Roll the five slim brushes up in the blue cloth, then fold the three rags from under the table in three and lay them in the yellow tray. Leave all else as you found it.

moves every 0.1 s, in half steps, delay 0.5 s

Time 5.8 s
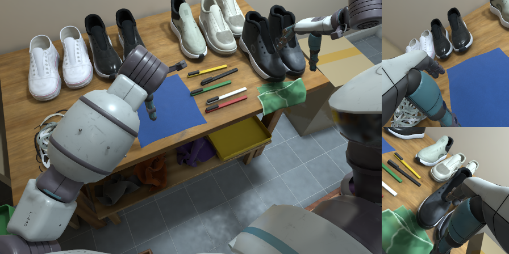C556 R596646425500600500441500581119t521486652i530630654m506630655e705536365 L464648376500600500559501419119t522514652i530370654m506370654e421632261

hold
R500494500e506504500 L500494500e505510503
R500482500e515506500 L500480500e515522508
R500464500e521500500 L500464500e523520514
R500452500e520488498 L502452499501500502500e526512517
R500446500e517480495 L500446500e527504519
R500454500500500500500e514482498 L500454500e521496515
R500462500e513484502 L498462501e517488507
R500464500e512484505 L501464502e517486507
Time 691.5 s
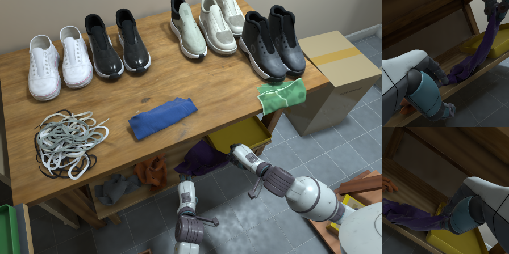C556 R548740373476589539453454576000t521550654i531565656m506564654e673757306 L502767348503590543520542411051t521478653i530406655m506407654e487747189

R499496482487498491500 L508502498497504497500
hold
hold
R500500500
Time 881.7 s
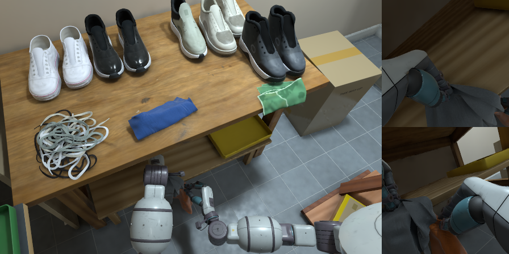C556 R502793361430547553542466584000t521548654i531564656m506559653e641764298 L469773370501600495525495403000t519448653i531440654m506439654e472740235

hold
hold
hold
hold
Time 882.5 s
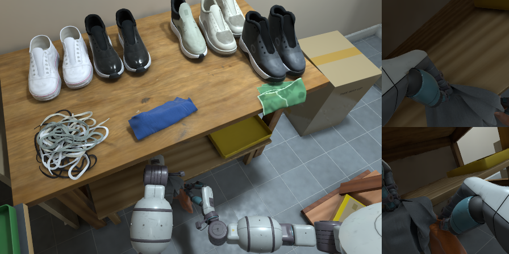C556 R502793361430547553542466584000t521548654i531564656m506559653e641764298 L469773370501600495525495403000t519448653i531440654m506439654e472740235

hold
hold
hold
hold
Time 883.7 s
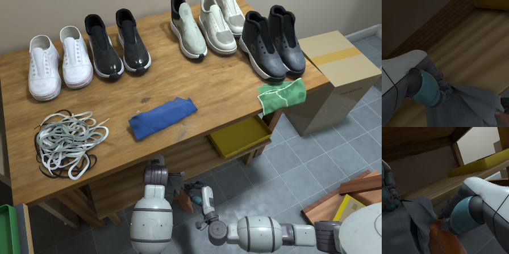C556 R502793361430547553542466584000t521548654i531564656m506559653e641764298 L469773370501600495525495403000t519448653i531440654m506439654e472740235

R502494493501500498500
R504484484503502495500
R506474479506502492500
R506468479509500487500
R506462486511500482500
R504458493515500479500e505496515
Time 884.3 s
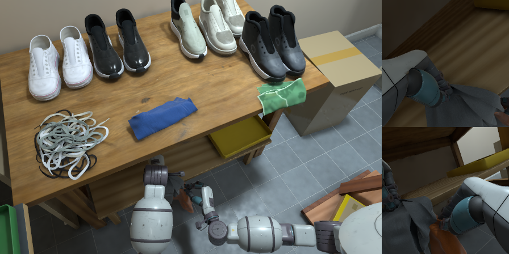C556 R502793361430547553542466584000t521548654i531564656m506559653e641764298 L469773370501600495525495403000t519448653i531440654m506439654e472740235

R506458498516498476500e502494522
R506458505514498477500e504494522
R504460507512498478500e504492522
R505464509512496478500
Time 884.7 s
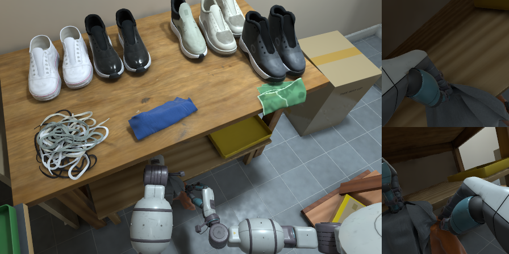C556 R503787357434550556539459582000t521548654i531564656m506559653e642764296 L469773370501600495525495403000t519448653i531440654m506439654e472740235

R505468511512494476500
R505470515512494476500
R503472518512494476500
R502478520510494476500e506486534
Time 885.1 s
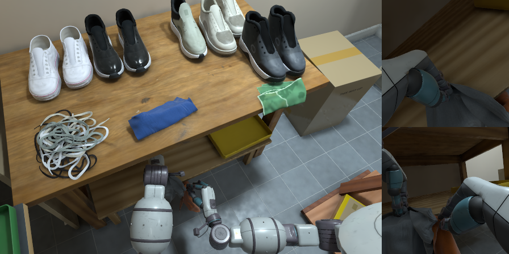C556 R505779357441554560532446578000t521549654i531564656m506559653e643763300 L469773370501600495525495403000t519448653i531440654m506439654e472740235

R502482527510492476500e508484541
R500486535510490476500e511480545
R500494542508488477500e512480547
R497494545508488477500e510476547
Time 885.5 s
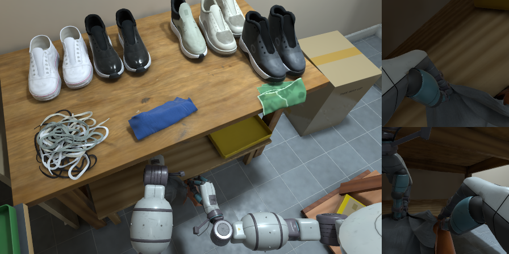C556 R506771360450559564516434574000t521549654i531564656m506559653e644761306 L469773370501600495525495403000t519448653i531440654m506439654e472740235

R497500547508488477500e510476547
R497500545508488479500e509474545
R498500536506490484500e509480537
R499500525503494489500e506484525
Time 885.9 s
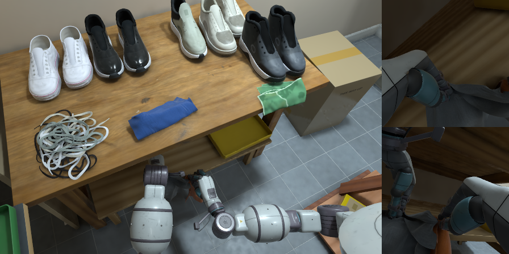C556 R507768366457563565500428569000t520549654i531564656m506559653e646757315 L469773370501600495525495403000t519448653i531440654m506439654e472740235

R500500513502496493500e502492512
Re501496504
hold
hold
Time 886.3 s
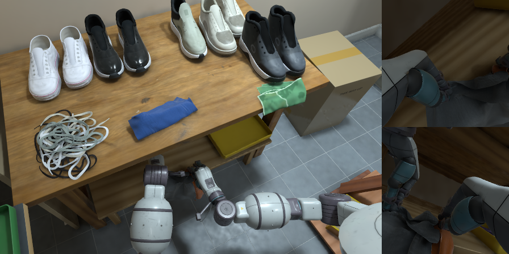C556 R507767374462565566484426565000t520549654i531564656m506559653e648753323 L469773370501600495525495403000t519448653i531440654m506439654e472740235

hold
hold
hold
hold
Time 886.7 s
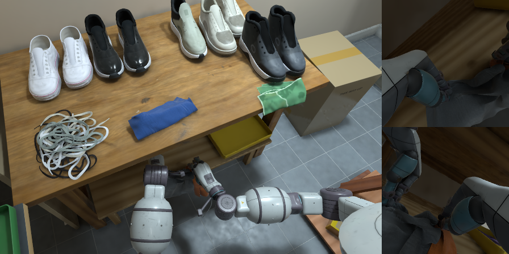C556 R507767378464566566477426563000t520549654i531564656m506559653e649751326 L469773370501600495525495403000t519448653i531440654m506439654e472740235

hold
hold
hold
hold
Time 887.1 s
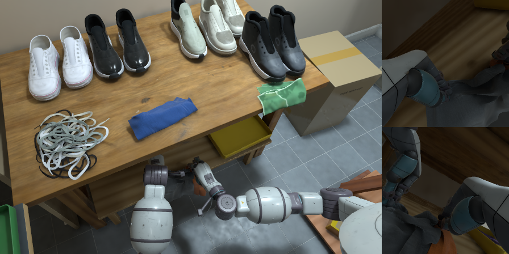C556 R507767378464566565477426563000t520549654i531564656m506559653e649751326 L469773370501600495525495403000t519448653i531440654m506439654e472740235

hold
hold
hold
hold
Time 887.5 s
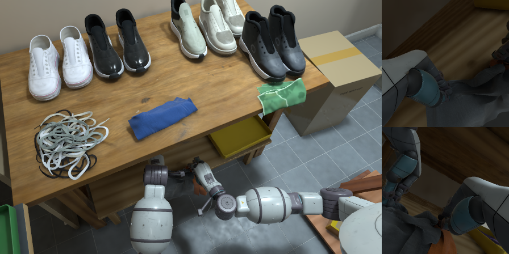C556 R507767378464566565477426563000t520549654i531564656m506559653e649751326 L469773370501600495525495403000t519448653i531440654m506439654e472740235

hold
hold
hold
hold
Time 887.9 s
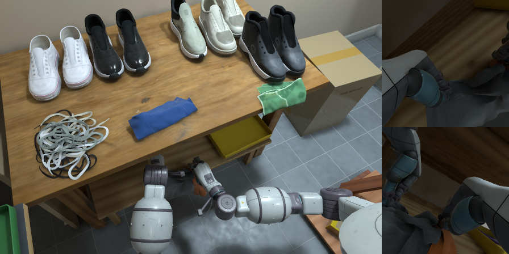C556 R507767378464566565477426563000t520549654i531564656m506559653e649751326 L469773370501600495525495403000t519448653i531440654m506439654e472740235

hold
hold
hold
hold
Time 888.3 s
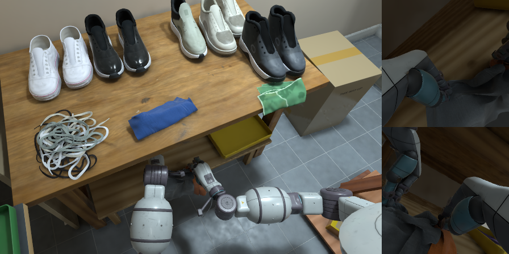C556 R507767378464566565477426563000t520549654i531564656m506559653e649751326 L469773370501600495525495403000t519448653i531440654m506439654e472740235

hold
hold
hold
hold
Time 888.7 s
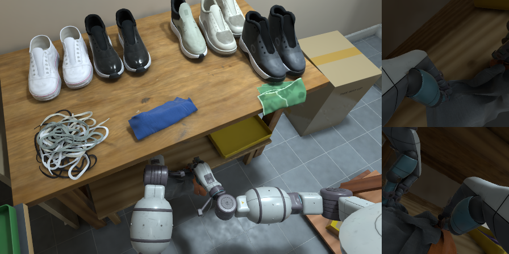C556 R507767378464566565477426563000t520549654i531564656m506559653e649751326 L469773370501600495525495403000t519448653i531440654m506439654e472740235

hold
hold
hold
hold
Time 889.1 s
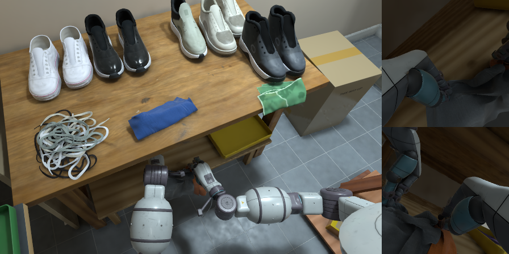C556 R507767378464566565477426563000t520549654i531564656m506559653e649751326 L469773370501600495525495403000t519448653i531440654m506439654e472740235

hold
R502502512499500498500 L499504502511500503500
R501502523501498496500 L495504504520500504500
R500500529503498495500 L493504504523500506500
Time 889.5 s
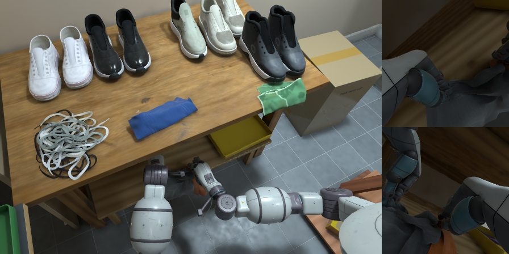C556 R507767378464566565477426563000t520549654i531564656m506559653e649751326 L469773370501600495525495403000t519448653i531440654m506439654e472740235

R500502527501498496500 L493504506525500507500
R502504527500498494500 L493504506525500507500
R502502527500498494500e504486522 L495504504525500507500
R502502527503496495500 L493504506525500507500
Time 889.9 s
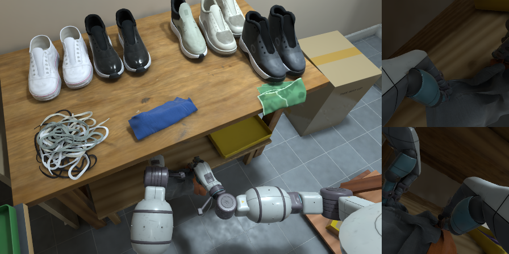C556 R507767379464567565476426563000t520549654i531564656m506559653e649751326 L469773370500600500525500403000t519448653i531440654m506439654e472740233

R497502526 L493506506525500507500
R491504526501498498500 L488506510525500507500
R485502527499500498500 L483506513525500505500
R481502527 L480506518523500506500
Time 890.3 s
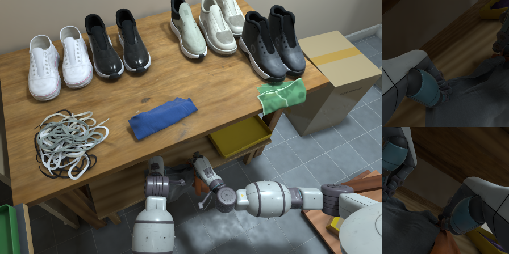C556 R508768385466568565472426562000t520549654i531564656m506559653e649749329 L467773372495599516525517405000t519448653i531440654m506439654e475743226

R479502527e479492513 L480506518523500506500
R479502527e479490515 L479506519523500508500
R481502527 L480506518523500506500
R479500527 L479506521514500504500
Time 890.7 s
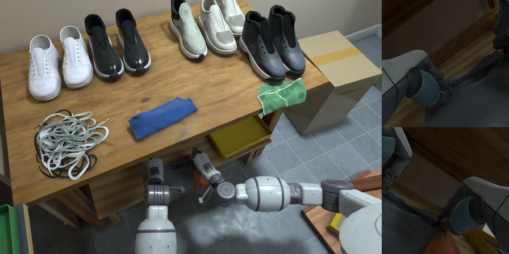C556 R507768391467568566470426560000t520549654i531564656m506559653e649746333 L465773374491594533524535409000t519448653i531440654m506439654e478746219

R476500526 L476504524507500502500
R474502526 L474504526
R474502526e474490510 L476504526
R474500526e474488512 L474504526502500501500
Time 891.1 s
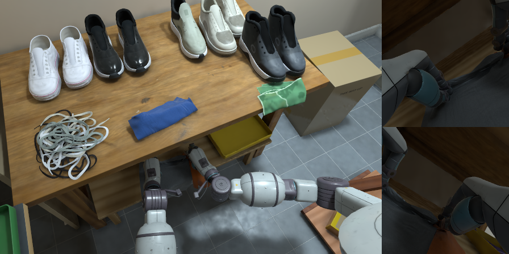C556 R502768397467568565470427561000t520549654i531564656m506559653e645745335 L460773379487587548522549416000t519448653i531440654m506438654e482749217

R476500526502500501500e474490510 L474504526
R476502526 L474504526
R474500526 L474504526502500499500
R474500526 L477504528
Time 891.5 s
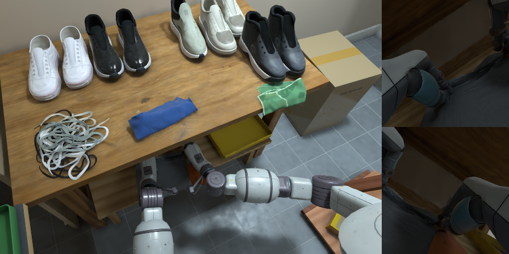C556 R497768403467568565470427561000t520549654i531564656m506559653e638743337 L455773384486585552522553418000t519447653i531439654m506438654e481748221

R476502526 L476504526
R476502526 L474504526502500501500
R474500524 L474504526
R476500526e472484511 L477504528
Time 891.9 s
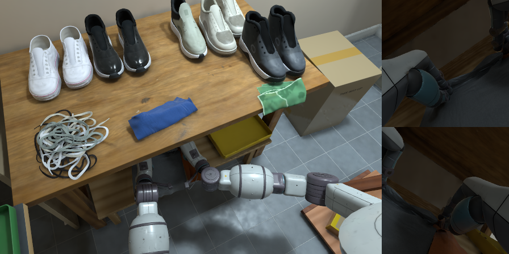C556 R492768408467567566470426560000t520549654i531564656m506559653e633742338 L450773389486584552521554419000t519447653i531439654m506438654e479747225

R478502523 L478504525
R486502515 L484504515
R495502506
R501500502
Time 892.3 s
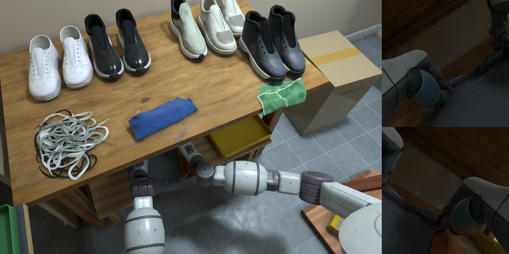C556 R487768414467567566470426560000t520549654i531564656m506559653e627740339 L445773395486583554521556420000t519447653i531439654m506438654e476744231

hold
hold
hold
hold
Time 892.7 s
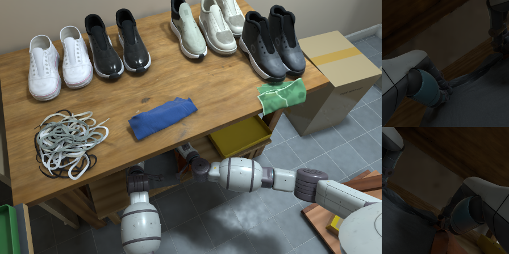C556 R483768418467567566470426560000t520549654i531564656m506559653e622738341 L441773399486583554521556420000t519447653i531439654m506438654e474741236

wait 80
R495502512 L496504514
R491502526 L492504528502500499500
R489502533 L489504533
R488502531 L488504531502500501500
R488498531 L489504533
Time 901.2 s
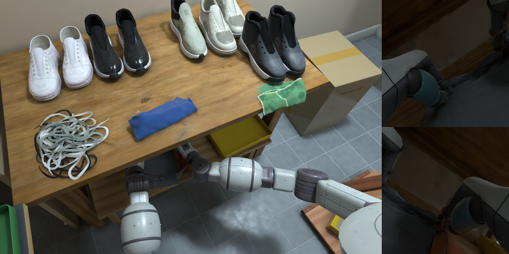C556 R483768418467567566470426560000t520549654i531564656m506559653e622738341 L441773399486583554521556420000t519447653i531439654m506438654e474741236

R488500531e483484511 L489504533
R490502530e483482511 L489504533
R490502528 L488504531
R493500517 L494504521
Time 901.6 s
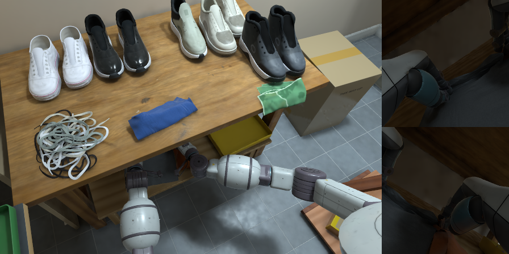C556 R482769423467567566470426560000t520549654i531564656m506559653e619736341 L439773404486583555521556420000t519447653i531439654m506438654e474740240

R498502507
hold
R500500500502500499500
hold
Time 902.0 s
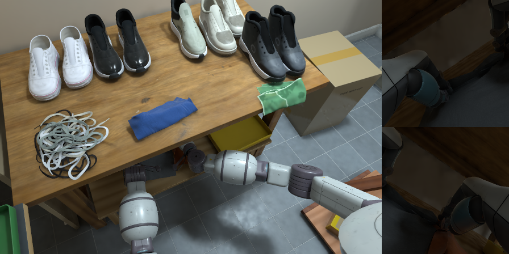C556 R480768429467567566470426560000t520549654i531564656m506559653e615733343 L437773410486582555521557421000t519447652i531439654m506438654e473738247

hold
hold
hold
R501500502t503517494i498486495m500500499
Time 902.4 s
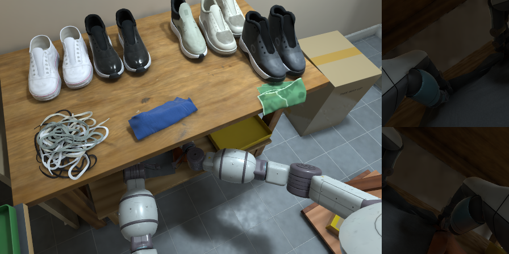C556 R479768431467567566470426560000t520549654i531564656m506559653e613732344 L436773412486582555521557421000t519447652i531439654m506438654e473736250

R501498502t502506497i498497498m500508501
R500496500t501492499i499511500m499519503
R500496500t502485500i499518501m499523504
R500496500t502484500i500520499m500515500
R500496500t500490501i500511499m501506499
R502496501t500495500
R503494503t500499500 L500502500
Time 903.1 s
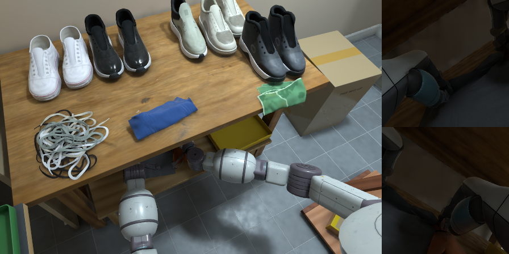C556 R479768431467567567470425560000t519547653i530564655m506563653e613732344 L436773412485582555521557421000t519447652i531439654m506438654e473736250

R507490502t500501500i500499500 L500498500
R508484500 L500490500
R515478500 L503478497
R516472499 L505468494
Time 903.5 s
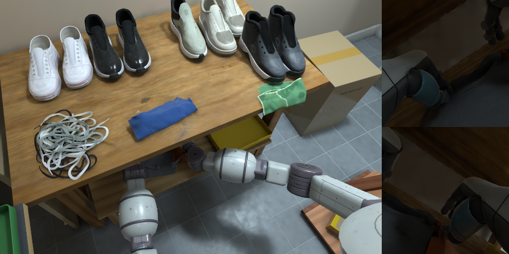C556 R479767431467567567470425559029t521533653i530583655m506582654e614732344 L436773412485582555521557421000t519447652i531439654m506438654e473736250

R515482500 L503476495
hold
Lt503502501i499496500m500498500
Lt502502500m500497500
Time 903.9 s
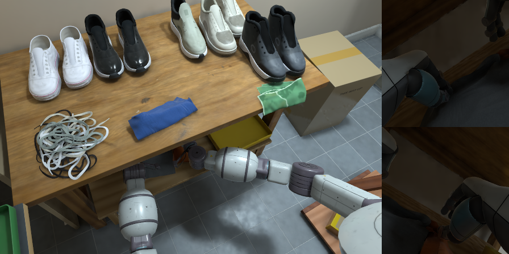C556 R481763431467567567470425560028t521534653i530582655m506582654e617732345 L437771412486582555521557421000t519447653i531439654m506438654e472736249

Lt502502500i500496500
Lt502500499i500499500m500499500
R498498501 Lt502498499i500502500m500501500
hold
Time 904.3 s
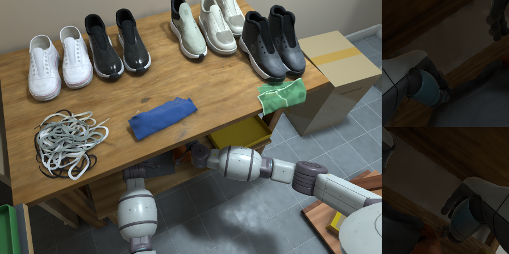C556 R483761431467567567470425560028t521534653i530582655m506582654e619732346 L437768411485582555521557421000t519448653i531439655m506438654e472736248

Lt501497500
Li500502499
hold
hold
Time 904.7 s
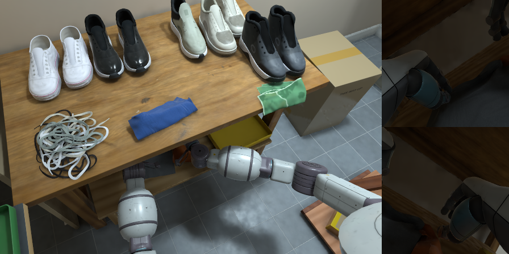C556 R483761431467567567470425559028t521534653i530582655m506582654e619732346 L437768411486582555521557421000t520449652i531435655m506435654e472736248

Lt501498499
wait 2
R503500497 L501498498
R513496488496498499500t500499500i500501500m500502500e521500508 L504494484t501500500i500499500m500499500
R527494477493498498500e538502509 L509490466498500499500t501509501i501491501m500491501
R542490465490498495500m500501500e555504509 L513486446496500499500t501517500i501486500m500483500
R551490454488498493500e565506508 L515480433493500498500t501518500i499482500
